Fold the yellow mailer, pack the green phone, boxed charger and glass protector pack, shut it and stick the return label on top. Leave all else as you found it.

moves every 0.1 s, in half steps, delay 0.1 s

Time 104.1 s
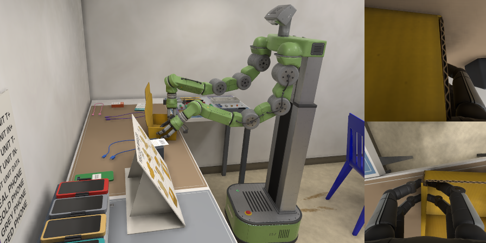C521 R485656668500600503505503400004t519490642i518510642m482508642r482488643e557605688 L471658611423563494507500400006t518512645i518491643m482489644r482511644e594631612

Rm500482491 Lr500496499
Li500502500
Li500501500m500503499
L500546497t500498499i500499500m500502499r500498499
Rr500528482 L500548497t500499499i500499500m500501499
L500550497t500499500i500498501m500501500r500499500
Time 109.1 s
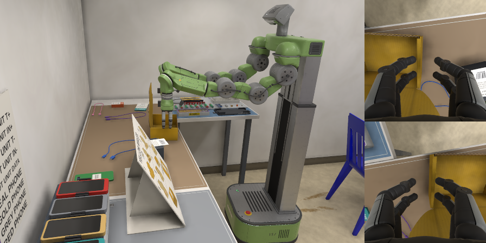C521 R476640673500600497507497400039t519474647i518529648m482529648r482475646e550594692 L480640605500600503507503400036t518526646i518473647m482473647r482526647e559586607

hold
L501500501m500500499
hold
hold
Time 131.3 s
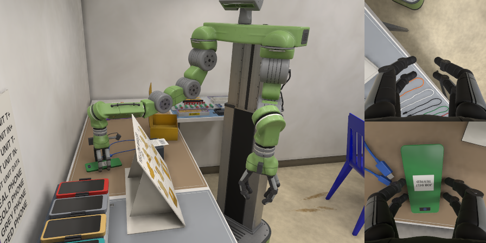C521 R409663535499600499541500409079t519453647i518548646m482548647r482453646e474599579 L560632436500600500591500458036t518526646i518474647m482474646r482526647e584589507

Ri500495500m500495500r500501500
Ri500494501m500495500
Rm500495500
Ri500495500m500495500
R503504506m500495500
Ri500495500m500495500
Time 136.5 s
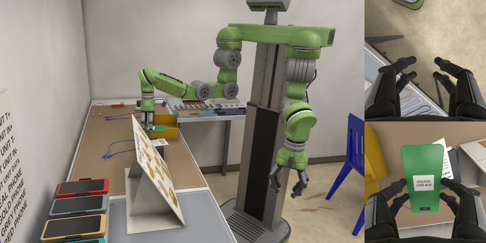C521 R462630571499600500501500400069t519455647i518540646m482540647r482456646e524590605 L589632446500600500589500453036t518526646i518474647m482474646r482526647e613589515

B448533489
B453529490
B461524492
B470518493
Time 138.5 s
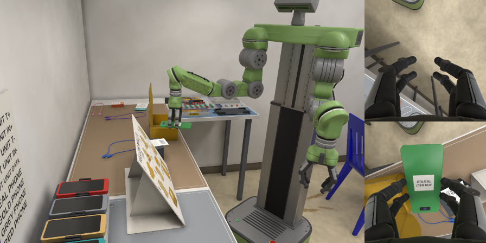C521 R491630588500600500483500401069t519455647i518540646m482540647r482456646e559590617 L615632453500600500587500450036t518526646i518474647m482474646r482526647e644589522

R488504552500538500500
R489504551500538500500
R489502551500538500500
R489502551500538500500
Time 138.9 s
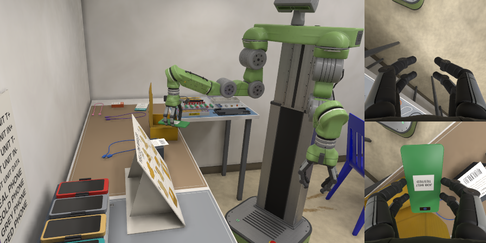C521 R489632598500600500457500410069t519455647i518540646m482540647r482456646e560590621 L614632453500600500587500450036t518526646i518474647m482474646r482526647e644589521

R491502552500538500500
R491502552501538501500e493510516 Le499498499
R489502551501538501500e492514514 Le499496499
R489504551500538500500e492506517
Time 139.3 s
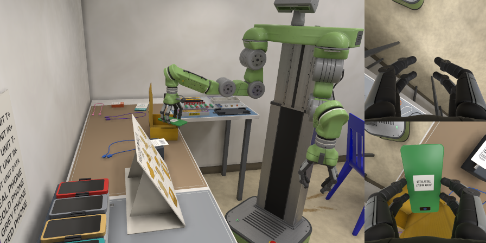C521 R486633608499600500434500425069t519455647i518540646m482540647r482456646e559590624 L615632453500600500587500450036t518526646i518474647m482474646r482526647e644589522

R489502551500538500500e492498517
R489502551500538500500
R489502551500538500500
R489502551500536500500
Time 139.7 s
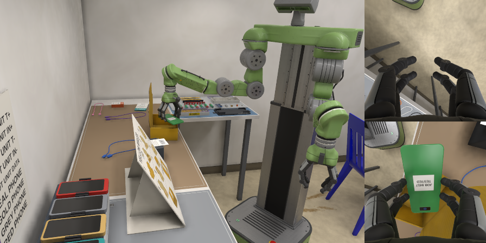C521 R484634619500600500416500445069t519455647i518540646m482540647r482456646e558591628 L615632453500600500587500450036t518526646i518474647m482474646r482526647e644589522

R489502551501536501500
R489502551501538501500
R491502550500538500500
R492502551500538500500
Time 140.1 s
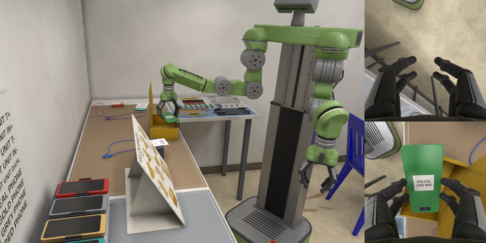C521 R481635628500600500406500466069t519455647i518540646m482540647r482456646e557590631 L615632453500600500587500450036t518526646i518474647m482474646r482526647e644589522

R489502551500538500500
R489502548501536501500
R495500531501522501500
hold
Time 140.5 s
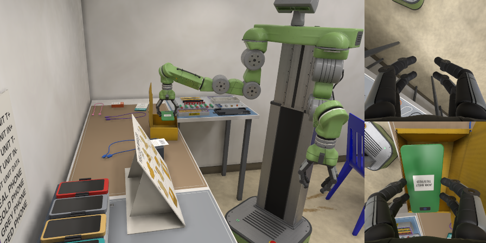C521 R479636639500600500400500495069t519455647i518540646m482540647r482456646e554589635 L614632453500600500587500450036t518526646i518474647m482474646r482526647e644589522

hold
R503496500500500500500
hold
hold
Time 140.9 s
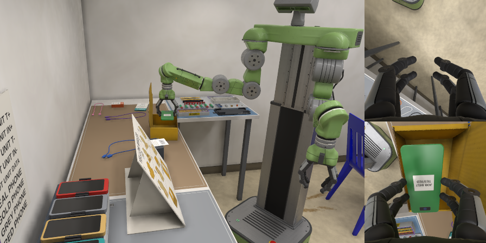C521 R479636640500600500400500496069t519455647i518540646m482540647r482456646e554588635 L615632453500600500587500450036t518526646i518474647m482474646r482526647e644589522

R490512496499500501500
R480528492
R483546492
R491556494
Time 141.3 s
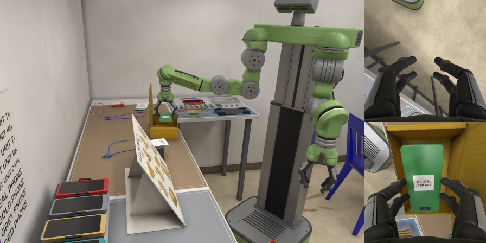C521 R477638639500600500400500496069t519455647i518540646m482540647r482456646e553590635 L615632453500600500587500450036t518526646i518474647m482474646r482526647e644589522

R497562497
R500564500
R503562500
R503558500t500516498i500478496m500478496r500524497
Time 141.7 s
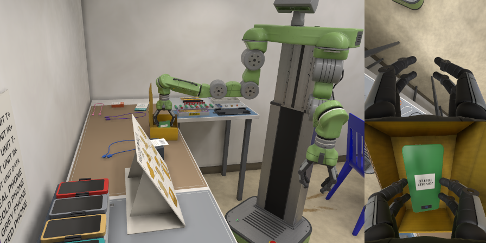C521 R475653638500600500400500496049t519463646i518528645m482528645r482467645e552596635 L615632453500600500587500450036t518526646i518474647m482474646r482526647e644589522

R503548500t500514498i500484497m500484497r500517497
R501534501t500512498
R501516501t500501501i500501502m500501502r500500501
Rt500484503i500524506m500524505r500478505
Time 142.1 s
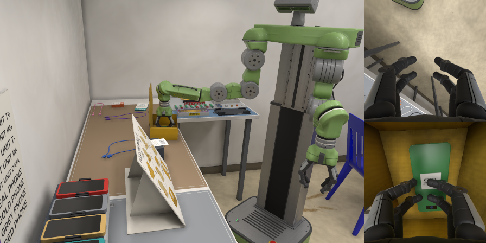C521 R475661638500600500400500496017t519477644i518510641m482510641r482487642e552600635 L615632453500600500587500450036t518526646i518474647m482474646r482526647e644589522

R501508501t500474503i500537505m500537505r500465505
Rt500474502i500536503m500537503r500465503
Rt500487500i500532500m500531500r500471501
Rt500497499i500526498m500526498r500490499
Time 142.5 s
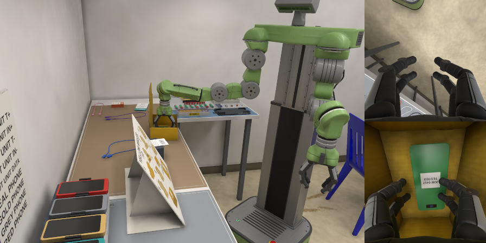C521 R475660638498600500400498496074t519451647i518540646m482541646r482454647e552600635 L615632453500600500587500450036t518526646i518474647m482474646r482526647e644589521

Ri500519498m500518498r500499500
Ri500506499m500507499r500503500
Ri500494501m500498501
Ri500491501m500495501r500503500
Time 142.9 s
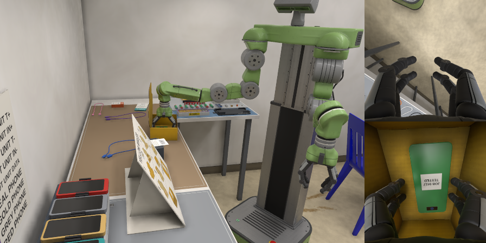C521 R475662638500600500400500496094t519451646i518560645m482560645r482448646e553600635 L614632453500600500587500450036t518526646i518474647m482474646r482526647e644589521

Ri500491501m500492501r500503500
Ri500493501m500492501r500504500
Ri500494501m500494501
Rt500500501i500495501m500495501r500504501
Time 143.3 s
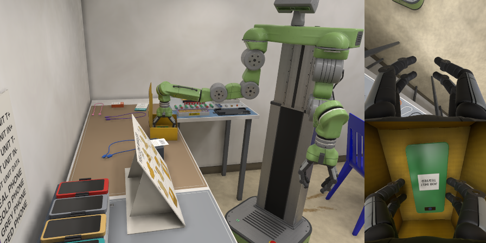C521 R475662638500600500400500496085t519451646i518551646m482553646r482449646e552600635 L615632453500600500587500450036t518526646i518474647m482474646r482526647e644589522

hold
R503500500m500497501
Rm500497500
hold
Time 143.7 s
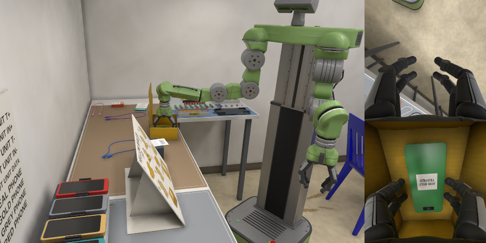C521 R475662638500600500400500496082t519451647i518548647m482550647r482451647e552600635 L615632453500600500587500450036t518526646i518474647m482474646r482526647e644589522

R503486500 L518498498500498500500
R503454500e500492500 L552500490500490500500e506498500
R503424500i500501500m500499500r500499500 L583500484500484500500e530506498
R504412501m500501500 L596500479500484500500e531512494
R511412503500502500500i500502500e494470500 L597500481500484500500e532508493
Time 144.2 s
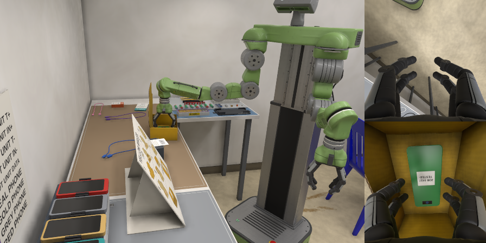C521 R475656638500600500400500496081t519451647i518547647m482548647r482453647e553598635 L621632451500600500589500454036t518526646i518474647m482474646r482526647e648589522

R521412507 L597500481500484500500
R529420522499508499500t500505500i500496500m500495500r500504500 L595500483500482500500
R527434552499520499500m500495500 L593498485499482499500
R526454579500530497500r500504500 L595500486499484499500
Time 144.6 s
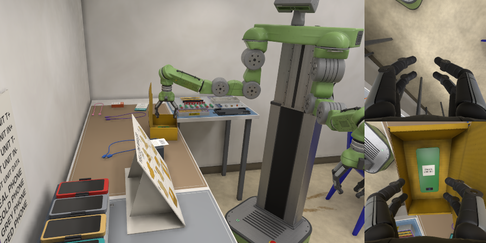C521 R479636640499600500400499498081t519452647i518548647m482548647r482452647e554591635 L643632447499600500594501466036t518526646i518474647m482474646r482526647e655590520

R522464592500536497500i500497500m500496500r500503500 L596498488499484499500
R519468592499536499500t500509499i500485499m500484499r500516499e499488533 L579498491501486499500e518498493
R518470593500536500500t500501500i500499500m500499500r500501500e496490533 L541500495e513500493
R518470593501536499500m500504500e496486533 L511500500
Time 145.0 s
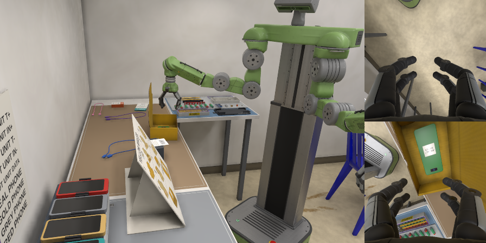C521 R483628656499600499402500522068t519458647i518541647m482540647r482459647e556586641 L661632444499600500597501477036t518526646i518474647m482474646r482526647e661590518

R517468592501538499500r500493500 L501498501499500499500
R519472592501536499500
R519470592500536500500
R515474576501530501500
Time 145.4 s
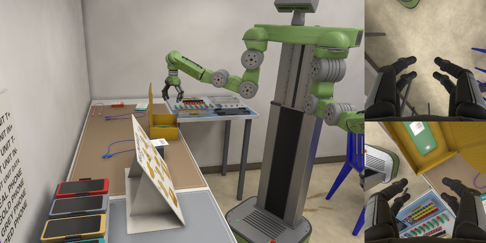C521 R487622675500600499411500546071t519457647i518543647m482543647r482457647e556582649 L663632443500600500597500478036t518526646i518474647m482474646r482526647e661590518

R509484542
L500500500
R503498500501500499500
R501500499
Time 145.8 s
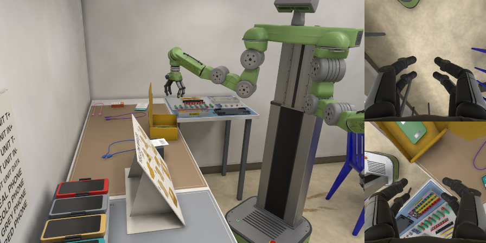C521 R489619685499600499418500558071t519457647i518543647m482543647r482457647e555579653 L663632444500600500597500478036t518526646i518474647m482474646r482526647e661590518

hold
hold
hold
L503500500
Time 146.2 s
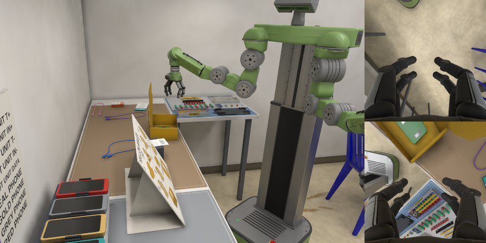C521 R489619685500600500418500558071t519457647i518543647m482543647r482457647e555579653 L662632443500600500597500477036t518526646i518474647m482474646r482526647e661590518

hold
hold
L503500500
hold
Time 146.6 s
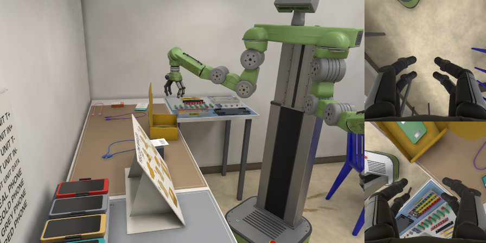C521 R489619685500600500418500558071t519457647i518543647m482543647r482457647e555579653 L663632443500600500597500478036t518526646i518474647m482474646r482526647e661590518

hold
B502497499
B507490496
B514481492
B520473489
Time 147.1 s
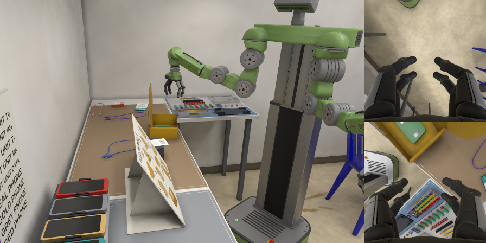C521 R488618686499600500419500558071t519457647i518543647m482543647r482457647e553579654 L660633444499600500597501477036t518526646i518474647m482474646r482526647e659590518

B525466486
B529459483
B534453480
B537449478
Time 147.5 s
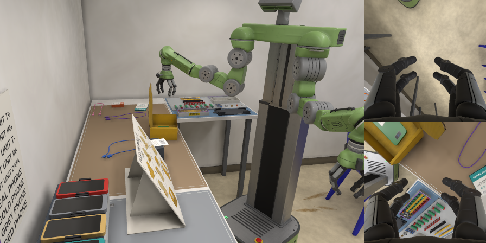C521 R473619697500600500421500562071t519457647i518543647m482543647r482457647e539579661 L634633447500600500596500473036t518526646i518474647m482474646r482526647e640590521

B539445477
B541442476
B542441475
B542441475
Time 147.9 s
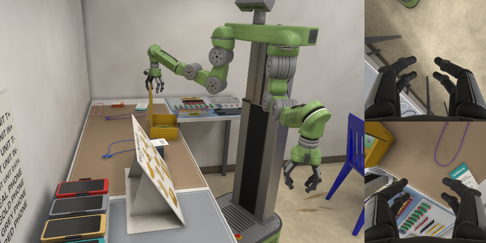C521 R455619712500600500425500566071t519457647i518543647m482543647r482457647e517579674 L602633454500600500594500467036t518526646i518474647m482474646r482526647e608590528

B541441476
B540443477
B538448478
B535453480
